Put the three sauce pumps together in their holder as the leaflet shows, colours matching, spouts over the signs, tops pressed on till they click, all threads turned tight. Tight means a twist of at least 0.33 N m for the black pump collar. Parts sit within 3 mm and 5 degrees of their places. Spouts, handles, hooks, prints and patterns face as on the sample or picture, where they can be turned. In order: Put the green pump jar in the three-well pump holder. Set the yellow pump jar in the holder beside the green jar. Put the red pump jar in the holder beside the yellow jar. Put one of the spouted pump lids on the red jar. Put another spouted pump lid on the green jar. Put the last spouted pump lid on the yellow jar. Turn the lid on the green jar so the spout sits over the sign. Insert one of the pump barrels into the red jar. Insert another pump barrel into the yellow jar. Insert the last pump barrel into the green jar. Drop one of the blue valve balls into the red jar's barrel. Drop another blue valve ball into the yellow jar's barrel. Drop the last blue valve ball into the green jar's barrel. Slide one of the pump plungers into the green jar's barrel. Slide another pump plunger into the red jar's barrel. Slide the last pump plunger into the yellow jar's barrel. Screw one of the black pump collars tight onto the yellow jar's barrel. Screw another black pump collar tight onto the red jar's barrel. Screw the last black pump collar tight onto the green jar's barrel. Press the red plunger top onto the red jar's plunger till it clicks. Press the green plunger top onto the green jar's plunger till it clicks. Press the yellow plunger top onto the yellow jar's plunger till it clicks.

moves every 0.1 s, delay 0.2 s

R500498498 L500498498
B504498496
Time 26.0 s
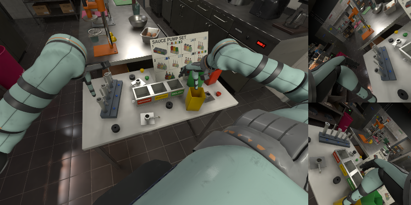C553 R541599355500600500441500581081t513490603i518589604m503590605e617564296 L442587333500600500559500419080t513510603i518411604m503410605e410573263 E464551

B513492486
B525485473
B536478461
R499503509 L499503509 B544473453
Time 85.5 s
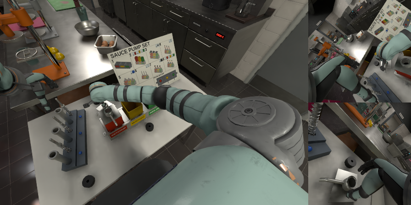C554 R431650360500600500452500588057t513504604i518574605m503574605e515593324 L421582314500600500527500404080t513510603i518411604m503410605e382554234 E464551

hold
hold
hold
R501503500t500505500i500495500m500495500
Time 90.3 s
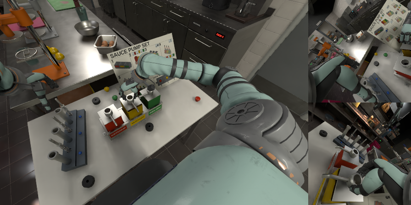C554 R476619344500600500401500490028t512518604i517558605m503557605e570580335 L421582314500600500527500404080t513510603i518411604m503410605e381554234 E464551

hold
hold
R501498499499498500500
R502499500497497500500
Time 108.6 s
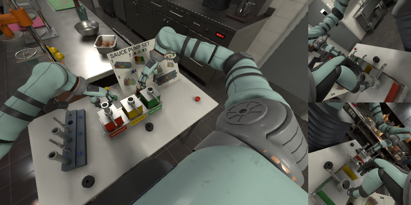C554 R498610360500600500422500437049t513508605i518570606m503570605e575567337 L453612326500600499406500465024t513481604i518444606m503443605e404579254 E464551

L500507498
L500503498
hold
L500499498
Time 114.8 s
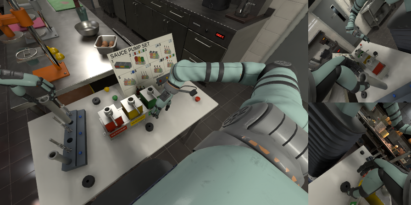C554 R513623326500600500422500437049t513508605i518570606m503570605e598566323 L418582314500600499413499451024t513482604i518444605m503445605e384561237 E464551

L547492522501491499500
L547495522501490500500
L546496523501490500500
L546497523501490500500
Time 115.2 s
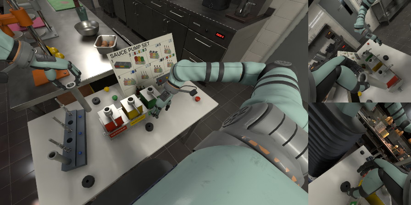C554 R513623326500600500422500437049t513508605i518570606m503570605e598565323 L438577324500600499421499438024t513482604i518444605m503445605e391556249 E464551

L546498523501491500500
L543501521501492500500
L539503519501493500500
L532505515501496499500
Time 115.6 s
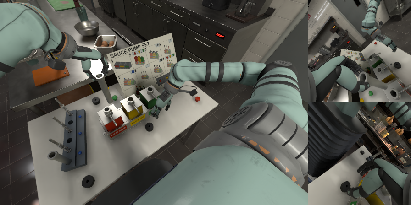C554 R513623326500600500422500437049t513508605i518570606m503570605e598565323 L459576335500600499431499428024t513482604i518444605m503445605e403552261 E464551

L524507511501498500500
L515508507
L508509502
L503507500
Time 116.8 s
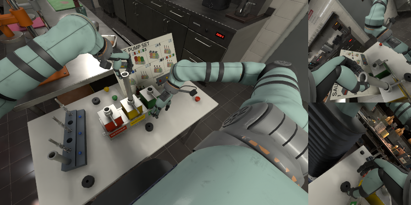C554 R513623326500600500422500437049t513508605i518570606m503570605e597565323 L476583344500600500437500423024t513482604i518444605m503445605e416553269 E464551

L501505499
L501502499t502485497i499508498
L500500498
hold
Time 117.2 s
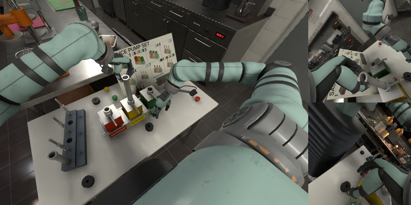C554 R513623326500600500422500437049t513508605i518570606m503570605e597565323 L476587344500600500437500423024t513482604i518444605m503445605e416556269 E464551

hold
L500498498
L500499498
L500503498
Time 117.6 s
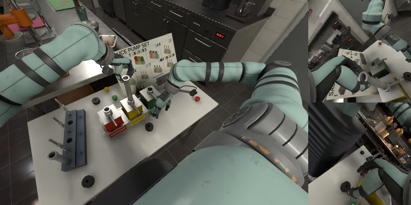C554 R513623326500600500422500437049t513508605i518570606m503570605e597565323 L476587344500600500437500423024t514481605i518444605m503445605e416556269 E464551

L501509498
L501519498
L500529498
L500538498
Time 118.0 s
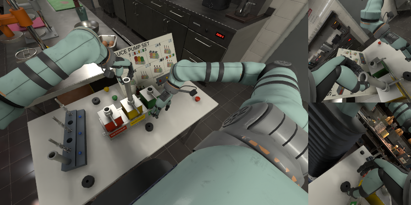C554 R513623326500600500422500437049t513508605i518570606m503570605e597565323 L476591344500600500437500423024t514481605i518444605m503445605e416558269 E464551

L500542498
L500538498
L500530498
L499521498t500486496
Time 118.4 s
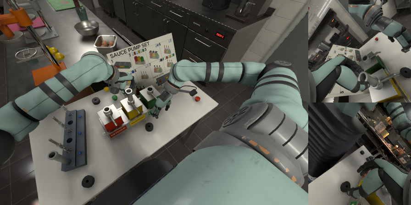C554 R513623326500600500422500437049t513508605i518570606m503570605e597565323 L476609344500600500437500423024t514481605i518444605m503445605e417568267 E464551

L500514498
L500508499
L500504499
L500500498
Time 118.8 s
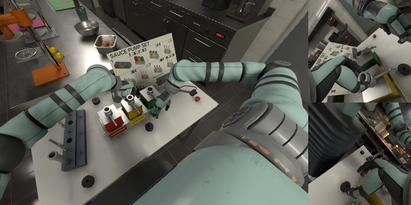C554 R513623326500600500422500437049t513508605i518570606m503570605e597565323 L476618344500600500437500423024t513481604i518444605m503445605e419574266 E464551

hold
hold
Rt500498500i500503500m500503500 Lt500489498i500507499m500504499
R499498498 Lt500496500i500502500m500501500
R495498496m500502500 L500498499t500501500i500499500m500499500
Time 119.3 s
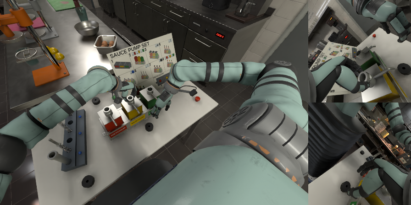C554 R513623326500600500422500437049t513508605i518570606m503570605e597565323 L476619344500600500437500423024t513481604i518444605m503445605e419575266 E464551

R490498494 L500497498t500501500m500499500
R480497490 L499493498t500502500i500498500m500498500
R470496486500501500500 L498489498t500502500i500498500m500498500
R461495482500503500500e471523514 L493486497t500505500i500493500m500493500
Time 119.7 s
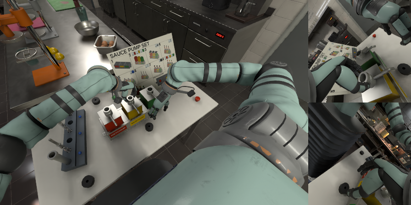C554 R509622324500600500422500437053t513507605i518572606m503572605e596567324 L476618344500600500437500423028t513483604i518442606m503443606e419574266 E464551

R455494479500504500500e464525515 L485484496t500506500i500491500m500490500
R451493477500504501500e458523515 L474484494t500504500
R451494476501505501500e454520514 L463486492
R451494476501506500500e451518512 L455490491
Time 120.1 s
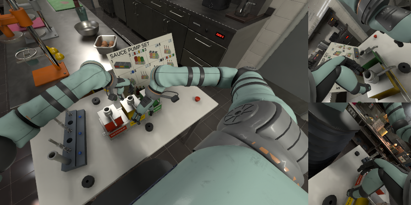C554 R491621316501600499420500441053t513507605i518572606m503572605e583576330 L471613343500600500437500423040t513488605i518435606m503436606e416572265 E464551

R450494477500505500500 L452493491
R450494477500505501500 L451495490
R451494477500506501500 L450496490
R452494477500506501500 L451497490
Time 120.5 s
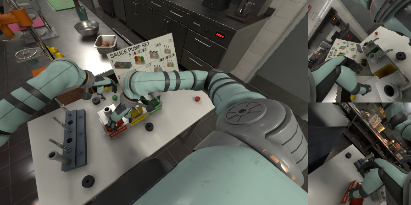C554 R470619307501600500415501447053t513507605i518572606m503572605e561584336 L452609340501600500437500423044t513489605i518433606m503433606e405571258 E464551

R452494477500505501500e447507493 L450497490
R451494477500505501500e447506489 L450498490
R451494477500506501500e448502487 L450498490
R452496478500506501500e450499484 L451497490
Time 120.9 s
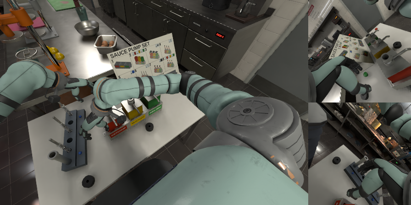C554 R448617297501600500411501454053t513507605i518572606m503572605e537587336 L429608336501600500437501423044t513489605i518433606m503433606e396571250 E464551

R452497478500505501500e453498480 L452498490
R454498479500504501500e456498477 L455498491
R458501481500504501500 L460497493
R466504485 L467498494
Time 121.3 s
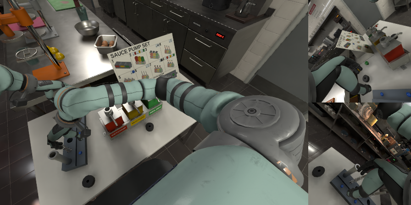C554 R426616287501600499408501461053t513507605i518572606m503572605e515586329 L408608332501600500437501423044t513489605i518433606m503433606e390570243 E464551

R474506489500502501500 L475497495
R484508493 L484498496
R492509496 L490498498
R498506499 L494498499
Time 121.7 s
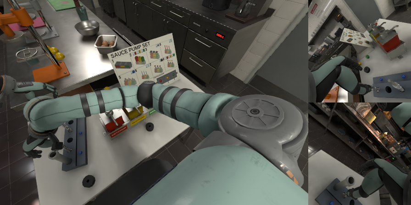C554 R412618281501600500407501464053t513507605i518572606m503572605e501585320 L394608330501600500436501423044t513489605i518433606m503433606e389569242 E464551

R500503500 L498498499
L500498499
hold
hold
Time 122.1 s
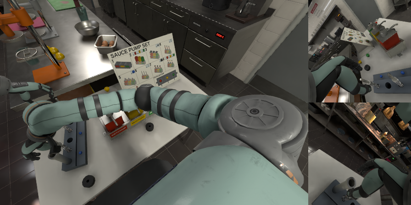C554 R410621280500600500407500464053t513507605i518572606m503572605e499586317 L391608329501600500437500423044t513489605i518433606m503433606e389568242 E464551

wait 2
R502499500
R503499501 L504499500
hold
L502498500
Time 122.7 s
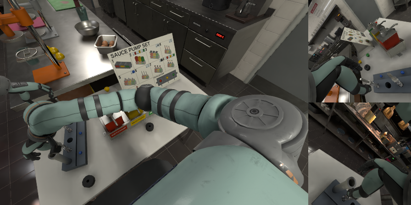C554 R410621280500600500407500465053t513507605i518572606m503572605e499586317 L390608329501600500437500423044t513489605i518433606m503433606e389568242 E464551

hold
hold
R501503499t500502500i500499500m500498500
R501507499t500505500i500496500m500495500
R501510500
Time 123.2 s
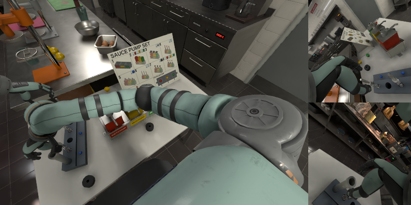C554 R410621281500600500406500465053t513507605i518572606m503572605e499586317 L391608329501600500437500423044t513489605i518433606m503433606e389568242 E464551

R501511500t500504500i500496500m500495500
R502508499t500504500i500496500m500495500
R502503499t500504500i500495500m500495500
R501500500t500504500i500495500m500495500
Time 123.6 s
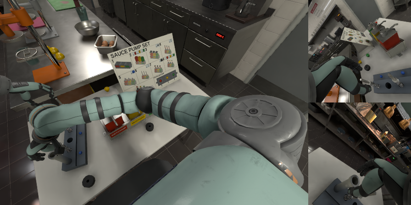C554 R410626281500600499407500465044t513511605i518569606m503567605e500588316 L391608329501600500437500423044t513489605i518433606m503433606e389568242 E464551

Rt500504500i500494500m500495500
Rt500504500i500494500m500495500
Rt499504500i500494500m500495500
Rt499505500i500493500m500495500
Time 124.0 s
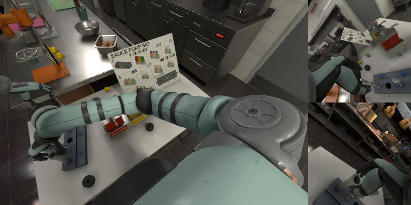C554 R410627281500600500406500465034t513515605i518563606m503561605e500589316 L391608329501600500437500423044t513489605i518433606m503433606e389568242 E464551

Rt500505500i500493500m500495500
Rt500501500i500498500m500499500
Rt501507498i499496498m500499499
Rt501513497i499493497m500498498
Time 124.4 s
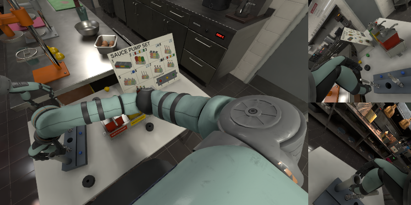C554 R410627281500600500406500465026t512518605i518557606m503556606e500589316 L391608329501600500437500423044t513489605i518433606m503433606e389568242 E464551

R502498500t501516496i499490497m500496498
R502493499
R502487499m500495499
R501477500
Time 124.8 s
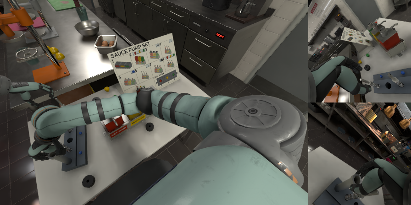C554 R410627281500600500407500465025t513519604i518557605m503556605e500589316 L391608329501600500437500423044t513489605i518433606m503433606e389568242 E464551

R501467500
R502456500
R503450500
R505448503
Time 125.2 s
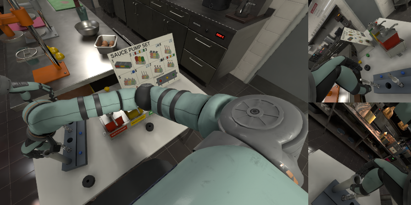C554 R410618281500600500406500465024t512519604i518556606m503556605e498584318 L391608329501600500437500423044t513489605i518433606m503433606e389568242 E464551

R510449508
R517454514
R524460520
R530467525e522487521
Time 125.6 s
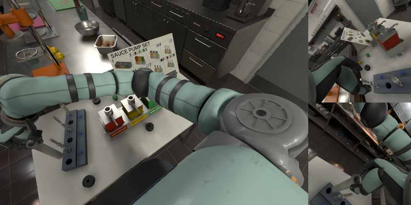C554 R412596282500600500406500465024t512519604i518556606m503556605e497572323 L391608329501600500437500423044t513489605i518433606m503433606e389568242 E464551

R535474530
R538481533
R540486534
R540490535
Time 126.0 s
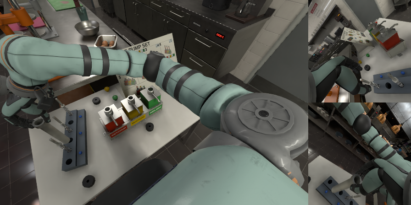C554 R424582293500600500406499465024t512519604i518556606m503556605e507565333 L391608329501600500437500423044t513489605i518433606m503433606e389568242 E464551

R540494535e541503514
R541496536
R541497536
R541497535
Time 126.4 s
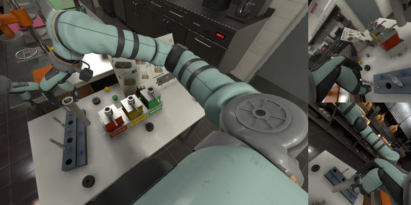C554 R441577308499600500407499465024t512519604i518556606m503556605e525564341 L391608329501600500437500423044t513489605i518433606m503433606e389568242 E464551

R541497535
R541497536e540502500
R540497536
R540498535
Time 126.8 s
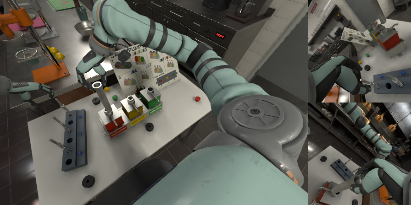C554 R459576324499600500407499465024t512519604i518556605m503556606e545564344 L391608329501600500437500423044t513489605i518433606m503433606e389568242 E464551

R540498535
R540499535
R540500535e529500492
R538502533
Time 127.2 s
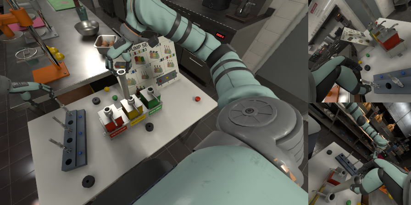C554 R476575340499600500407499464024t512519604i518556605m503556606e562563342 L391608329500600500437500423044t513489605i518433606m503433606e389568242 E464551

R534505530
R528507525
R522508518
R514509511
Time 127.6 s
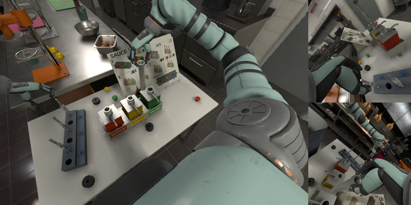C554 R492576354500600499407499464024t512519604i518556605m503556606e574563339 L391608329500600500437500423044t513489605i518433606m503433606e388568242 E464551

R507509505
R502506501
R500503499
Rm501494498
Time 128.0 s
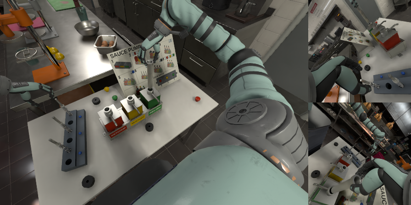C554 R499581361500600499407500464024t512519604i518556605m503556606e578564337 L391608329500600500437500423044t513489605i518433606m503433606e388568242 E464551

hold
R500498498
hold
hold
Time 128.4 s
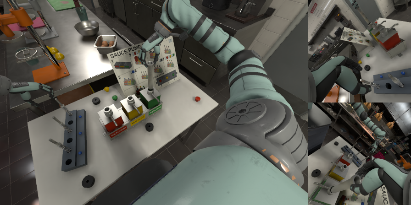C554 R499582361500600499407500464024t512519604i518556605m503556606e578565337 L391608329500600500437500423044t513489605i518433606m503433606e388568242 E464551

hold
R499498497
hold
R499498497
